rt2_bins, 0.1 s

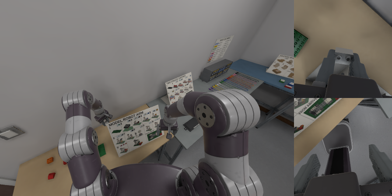R 325 -128 268, 0 0 -100, 0 -100 0, 94. L 481 340 149, 1 0 -100, 85 -53 1, 31. Base. Camera 25 0 872, 72 -1 -69, -1 -100 0

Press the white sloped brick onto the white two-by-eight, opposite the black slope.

0 128 128 128 128 128 128 0 120 136 131 128 129 142 194 128 128 128
